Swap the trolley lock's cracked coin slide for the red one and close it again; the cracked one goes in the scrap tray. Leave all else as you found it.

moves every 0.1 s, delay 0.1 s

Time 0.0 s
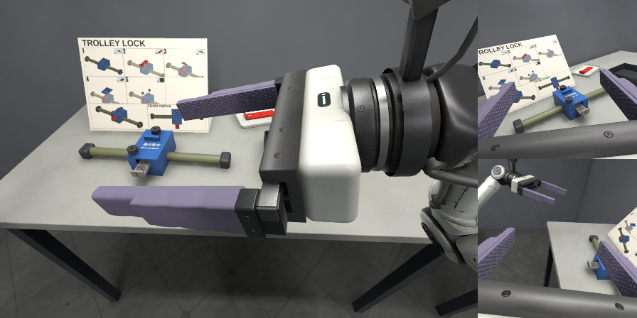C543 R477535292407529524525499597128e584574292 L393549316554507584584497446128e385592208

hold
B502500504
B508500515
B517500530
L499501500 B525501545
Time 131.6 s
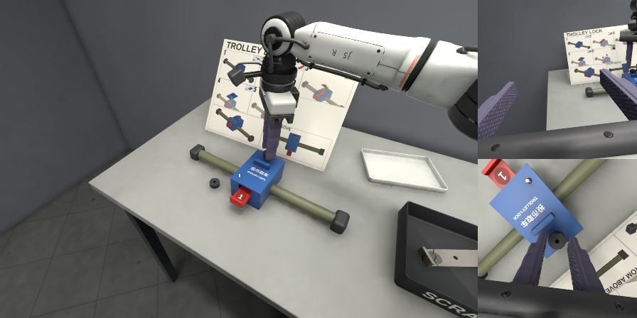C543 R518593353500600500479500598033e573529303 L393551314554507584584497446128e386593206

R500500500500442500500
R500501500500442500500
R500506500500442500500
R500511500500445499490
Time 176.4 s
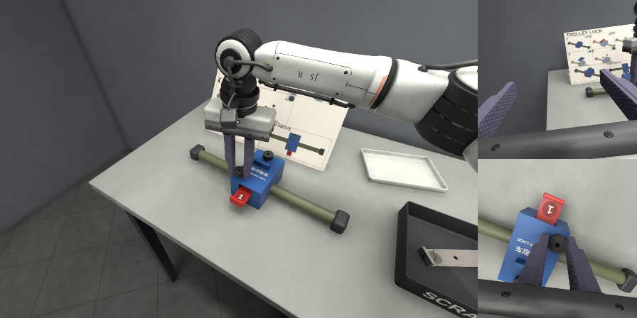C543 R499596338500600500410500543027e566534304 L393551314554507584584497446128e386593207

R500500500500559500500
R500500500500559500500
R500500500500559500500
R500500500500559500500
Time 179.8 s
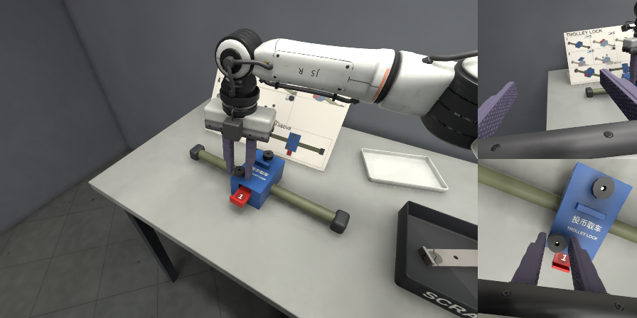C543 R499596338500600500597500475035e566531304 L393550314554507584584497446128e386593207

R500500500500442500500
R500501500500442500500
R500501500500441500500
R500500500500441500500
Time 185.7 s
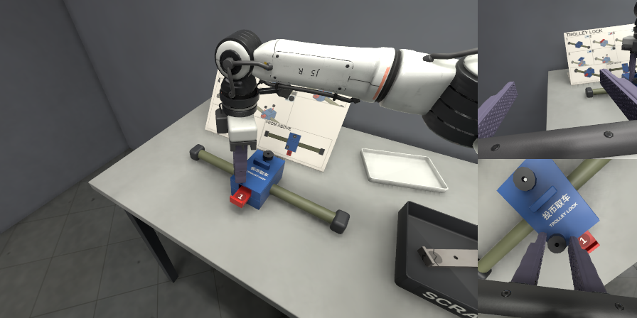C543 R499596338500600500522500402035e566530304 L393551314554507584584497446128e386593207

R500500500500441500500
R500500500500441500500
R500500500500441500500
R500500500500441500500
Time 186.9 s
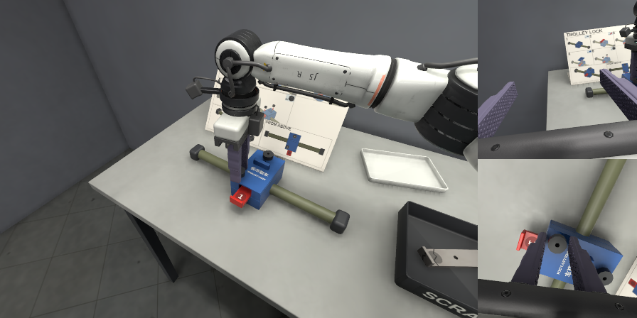C543 R499596338500600500525500597035e566533304 L393551314554507584584497446128e386593207

R500500500500441500500
R500500500500441500500
R500500500500441500500
R500500500500441500500
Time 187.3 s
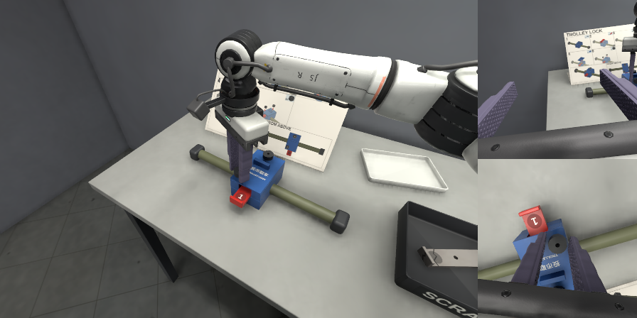C543 R499596338500600500441500580035e566534304 L393551314554507584584497446128e386593207

R500500500500441500500
R500500500500441500500
R500500500500441500500
R500500500500441500500
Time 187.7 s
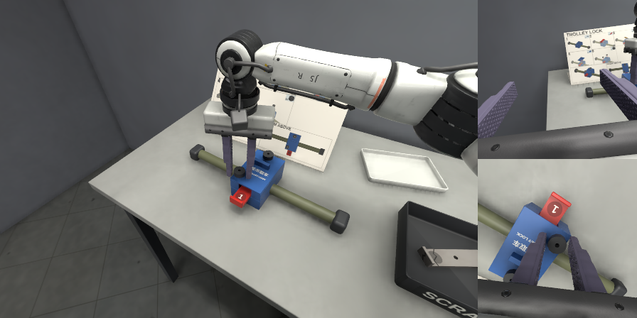C543 R499596338500600500400500504035e566535304 L393551314554507584584497446128e386593207

R500500500500441500500
R500500500500445500488
R500500500500466500500
R500500500501488500500
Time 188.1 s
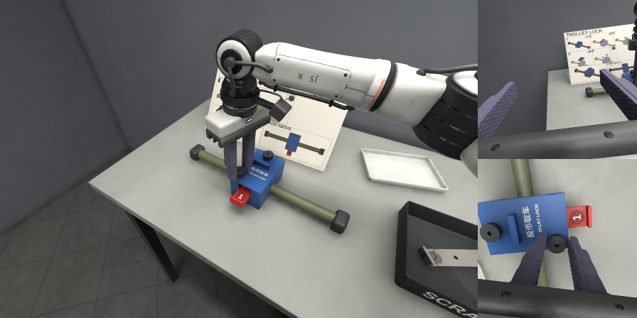C543 R499596338500600499432499427035e566535304 L393551314554507584584497446128e386593207

hold
R500500500500500500500
hold
R500500500500504500495
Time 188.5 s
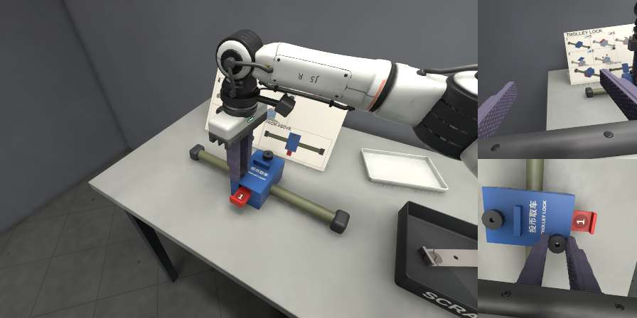C543 R499596338500600500440500420027e567535304 L393551314554507584584497446128e386593207

R500500500500525500500
R500500500500547500500
R500500500500557500500
R500500500500559500500e499495500
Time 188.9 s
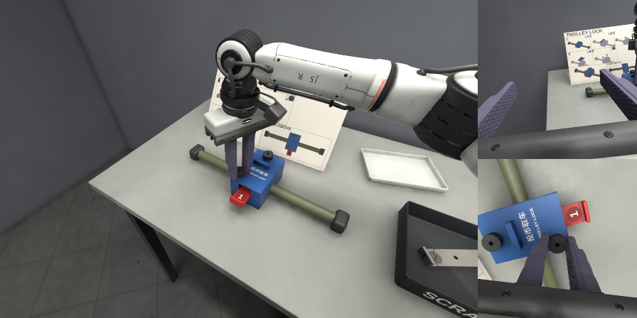C543 R499596338500600500410500456027e567535304 L393551314554507584584497446128e386593207

R500500500500559500500
R500500500500559500500
R500500500500559500500
R500500500500559500500
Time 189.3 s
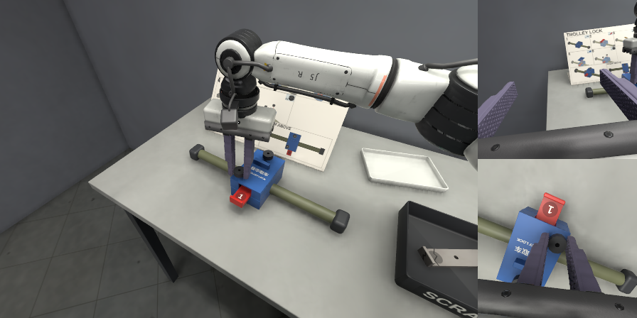C543 R499596338500600500409500542027e566533304 L393550314554507584584497446128e386593207

R500500500500559500500
R500500500500559501500
R500500500500559501500
R500500500500559500500
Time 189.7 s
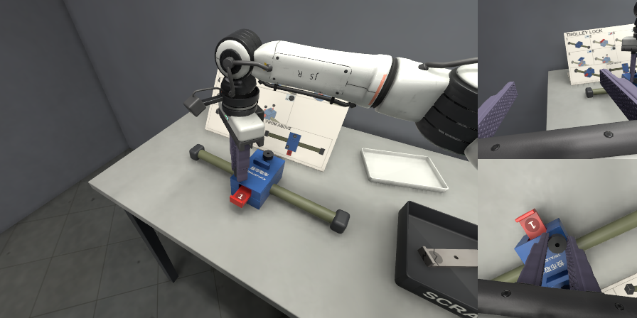C543 R499596338500600500475500597027e566533304 L393550314554507584584497446128e386593207

R500500500500559500500
R500500500500559500500
R500500500500559500500
R500500500500559500500
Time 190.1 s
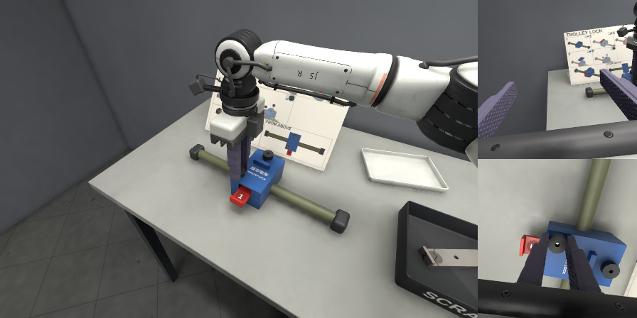C543 R499596338500600500560500580027e566532304 L393550314554507584584497446128e386593207

R500500499500559500500
R500500499500559500500
R500500499500559500500
R500500499500559500500
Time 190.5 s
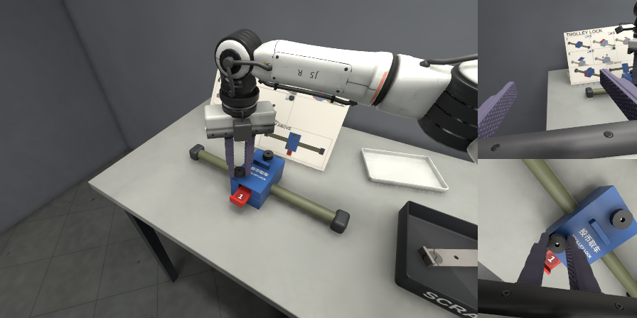C543 R499596338500600500600500504027e566532304 L393550314554507584584497446128e386593207

R500500499500559500500
R500500499500559500500
R500500499500559500500
R500500499500559500500e501494499
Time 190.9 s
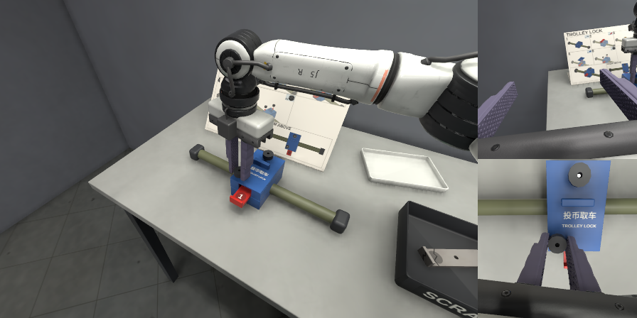C543 R499596338500600500566500425027e566531304 L393550314554507584584497446128e386593207

R500500499500559500500
R500500500500555500510
R500500500500534500508
R500500500500512500500
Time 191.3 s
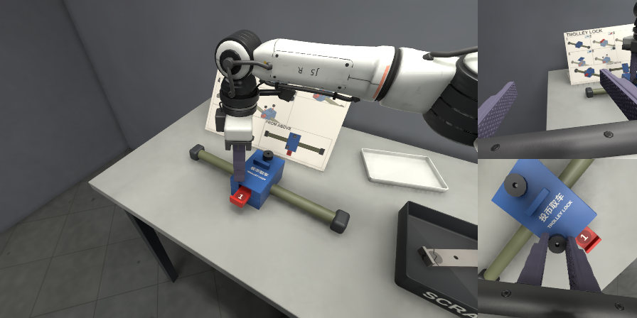C543 R499597338500600500491500400027e566529304 L393550314554507584584497446128e386593207

hold
hold
R500500500
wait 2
R500500500500476500500
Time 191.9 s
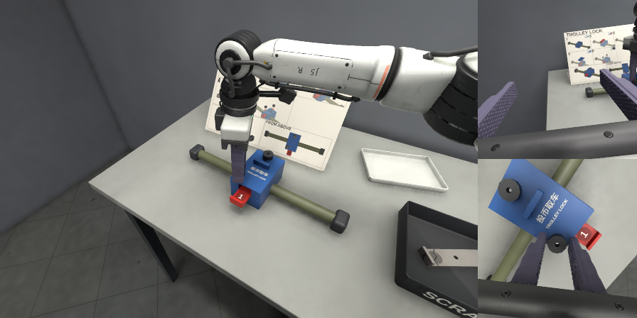C543 R499597338500600500486500401035e566529304 L393550314554507584584497446128e386593207

R500500500500452500500
R500500500500443500500
R500500500500442500500
R500500500500442500500
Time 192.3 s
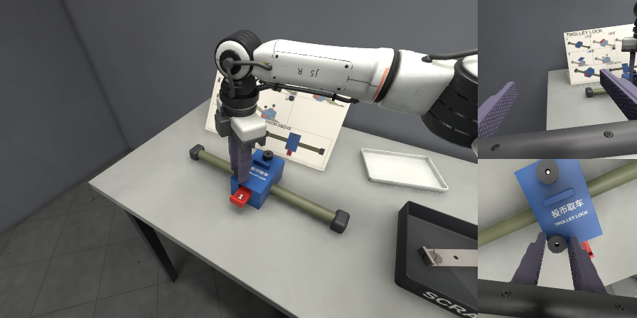C543 R499597338500600500552500414035e566530304 L393550314554507584584497446128e386593207

R500500500500442500500
R500500500500442500500
R500500500500442500500
R500500500500442500500
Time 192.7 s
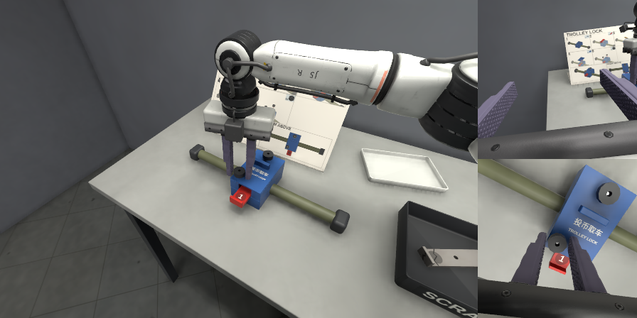C543 R499597338500600500599500485035e566531304 L393550314554507584584497446128e386593207

R500500500500443500500
R500500500500443500500
R500500500500442500500
R500500500500442500500
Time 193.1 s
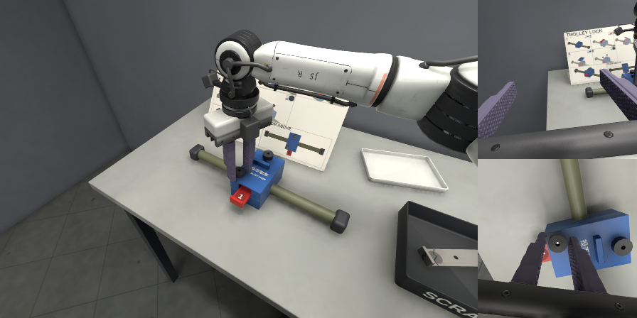C543 R499597338500600500576500565035e566532304 L393550314554507584584497446128e386593207

R500500500500446500486
R500500500500466500500
hold
hold
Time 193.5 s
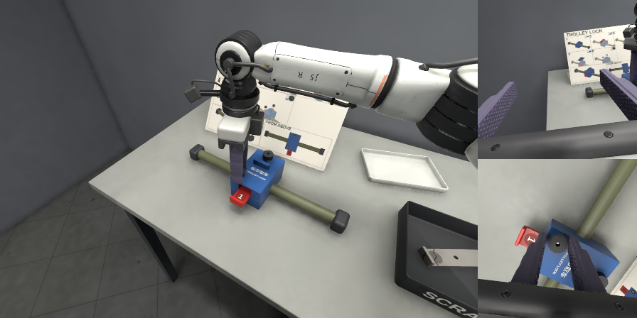C543 R499597338500600500523500597035e566533304 L393550314554507584584497446128e386593207

hold
hold
R500500500500503500500
R500500500500522500500
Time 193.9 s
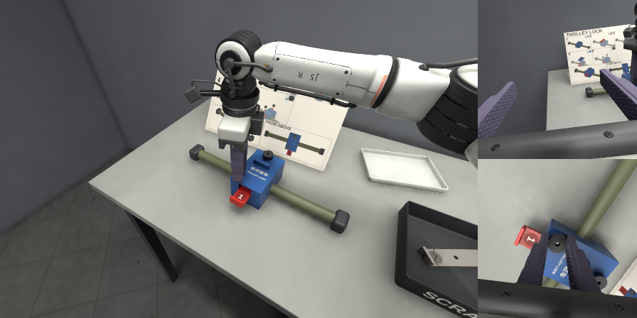C543 R499597338500600500523500597026e567533304 L393550314554507584584497446128e386593207

R500500500500543500490
R500500500500552500500
R500500500500553501500
R500500500500553501500
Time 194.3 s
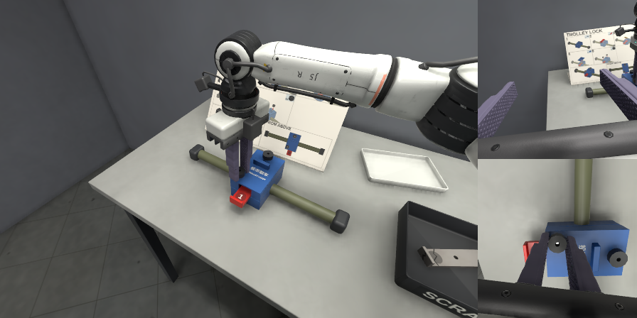C543 R499597338500600500576500565026e566533304 L393550314554507584584497446128e386593207

R500500500500554501500
R500500500500554501500
R500500500500553501500e500495500
R500500500500553501500
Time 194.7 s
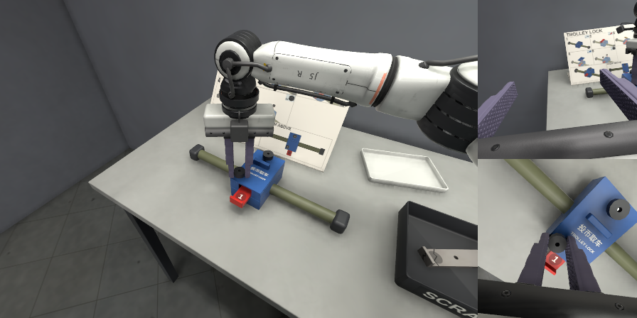C543 R499597338501600500600499491026e566532304 L393550314554507584584497446128e386593207

R500500500500554501500
R500500500500554500500
R500500500500550500500
R500500500501531500500
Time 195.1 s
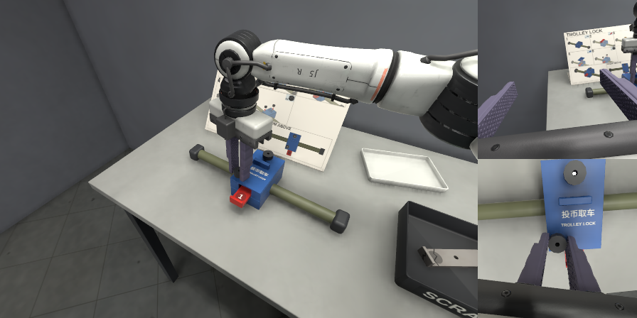C543 R499597338500600500563499422026e566530304 L393550314554507584584497446128e386593207

R500500500500511500500
hold
hold
R500500500500509500500
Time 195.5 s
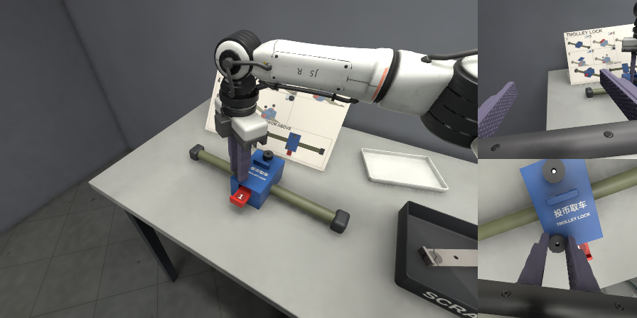C543 R499597338500600500548500412026e566530304 L393550314554507584584497446128e386593207

R500500500500517500500
R500500500500519500500
R500500500500519500500
R500500500500520500500
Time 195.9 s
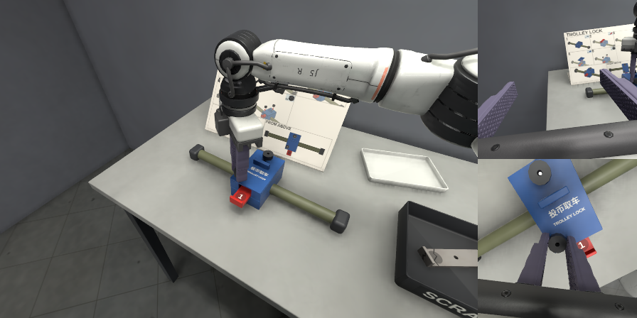C543 R499597338500600500529500404026e566530304 L393550314554507584584497446128e386593207

R500500500500519500500
R500500500500513500500
hold
hold
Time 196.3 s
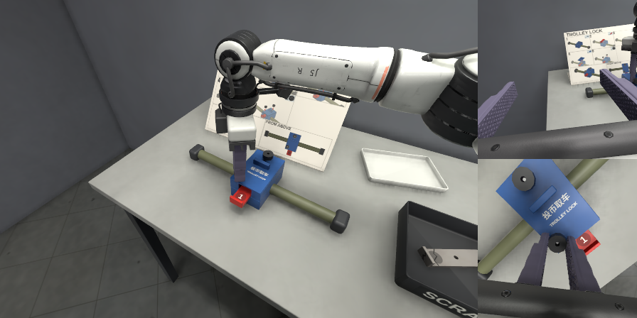C543 R499597338500600500509500400026e566530304 L393550314554507584584497446128e386593207

R501500500500502500510
R501500500500502500508
hold
hold
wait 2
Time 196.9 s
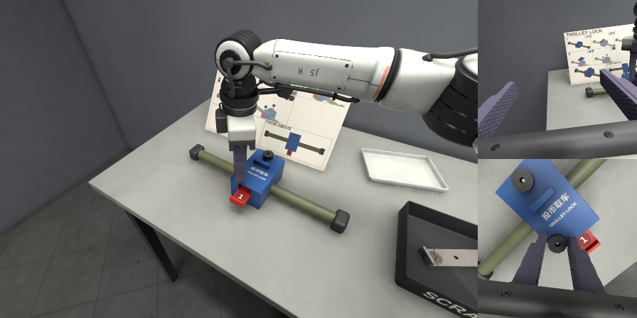C543 R499597338500600500508500400034e566530304 L393550314554507584584497446128e386593207

R499500500500498500500
R499500500500484500500
R500500500500469500500
R500500500500462500500
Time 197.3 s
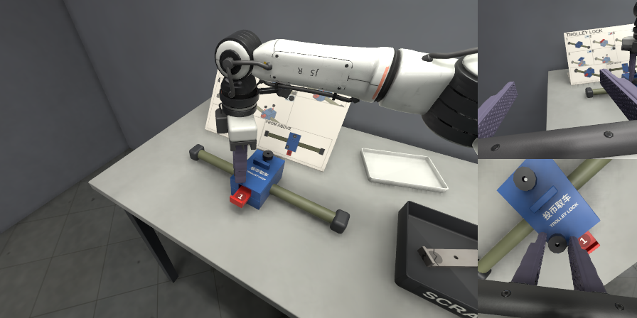C543 R499597338500600500517500401034e566530304 L393550314554507584584497446128e386593207

R500500500500464500486
R500500500500478500500
R500500500500492500500
hold
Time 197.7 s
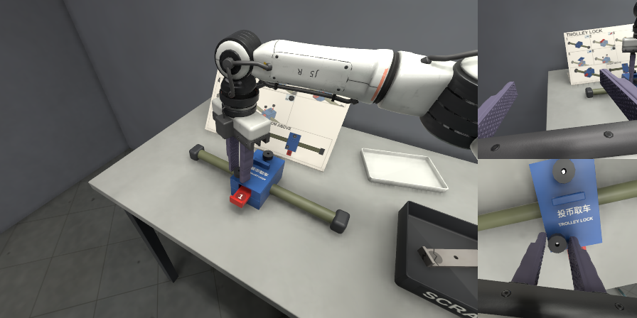C543 R499597338500600500560500420034e566531304 L393550314554507584584497446128e386593207

hold
hold
hold
hold
R500500500500508500490
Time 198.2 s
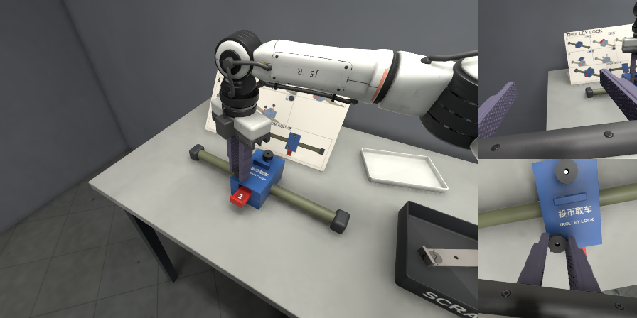C543 R499597338500600500561500421026e566531304 L393550314554507584584497446128e386593207

R500500500500516500500
R500500500500520500500
R501500500500521500500
R501500500500521500500
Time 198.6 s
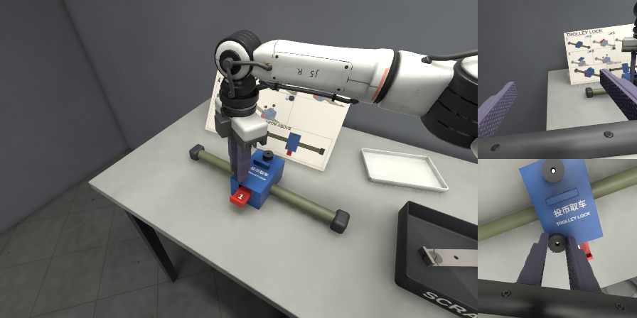C543 R499597338500600500544500410027e566530304 L393550314554507584584497446128e386593207

R500500500500519500500
R500500500500512500500
hold
hold
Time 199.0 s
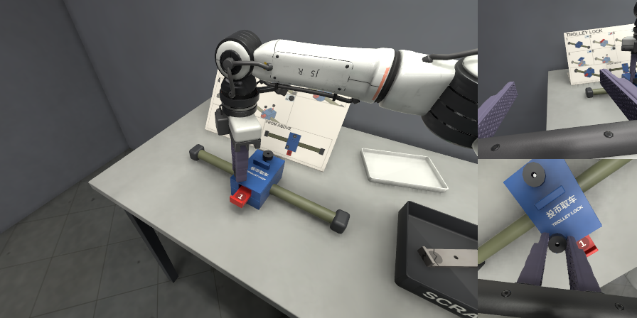C543 R499597338500600500524500403027e566530304 L393550314554507584584497446128e386593207

R500500500500500500510
R500500500500500500508
hold
hold
R500499500
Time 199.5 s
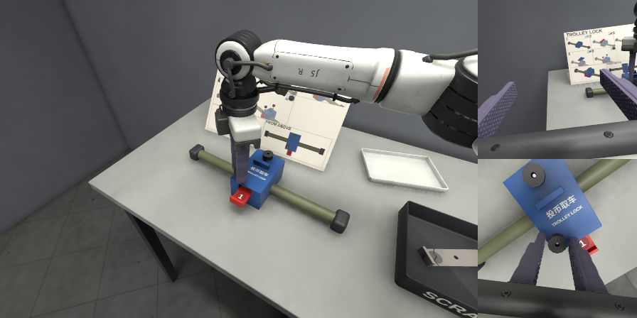C543 R499597338500600500524500403037e566530304 L393550314554507584584497446128e386593207

R500491500
R501482499501498499540
R505472497503489497540
R510465495507477494540
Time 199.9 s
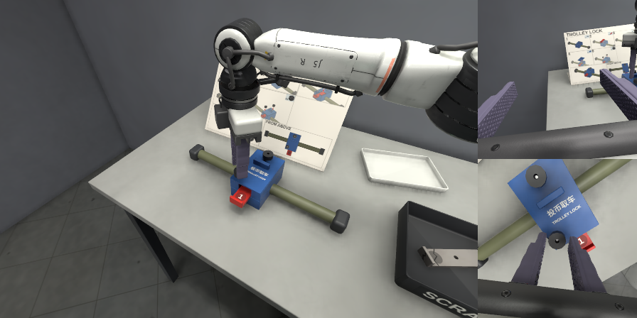C543 R500591337501600501527501404038e566528304 L393550314554507584584497446128e386593207

R516465492511467493531
R520469489514462493500
R522472488516459495500
R522474486516459497500
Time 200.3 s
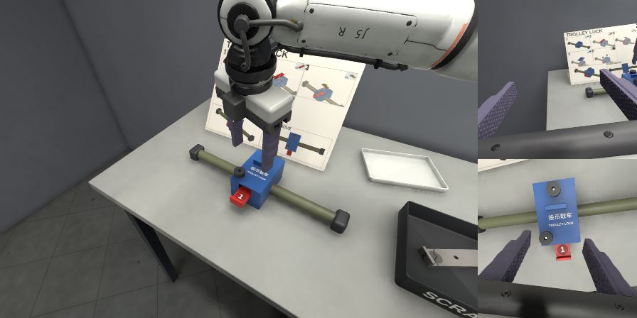C543 R507577334505597522571512431080e574519301 L393550314554507584584497446128e386593207

R521477484515460499500
R520482483514463501500
R517492485510474502500
R513501489505486501500
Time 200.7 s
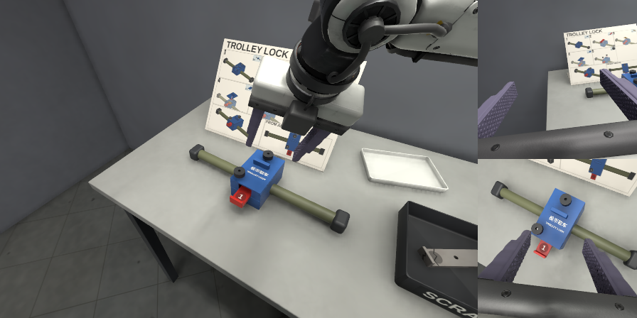C543 R516567327486590542596523484080e597517292 L393550314554507584584497446128e386593207

R506503494
hold
hold
hold
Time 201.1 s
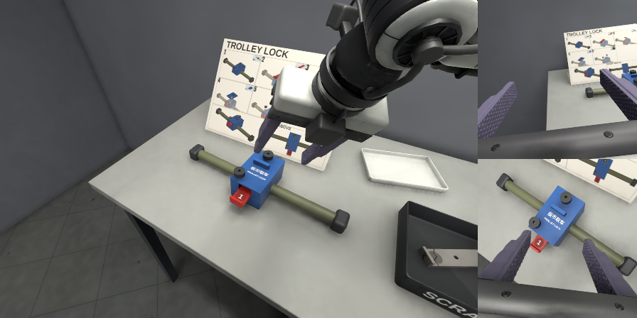C543 R519568325482588543597523492080e605520288 L393550314554507584584497446128e386593207

hold
hold
hold
hold
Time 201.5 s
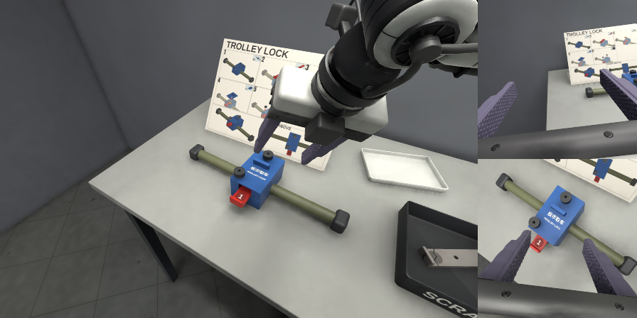C543 R519568325482589543597523492080e604520288 L393550314554507584584497446128e386593207

hold
hold
hold
hold
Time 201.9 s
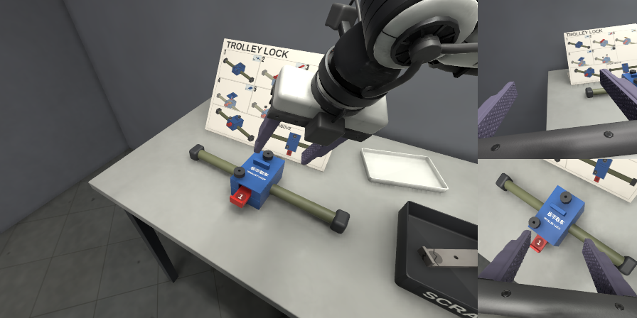C543 R519568325482589543597523492080e604520288 L393550314554507584584497446128e386593207

done
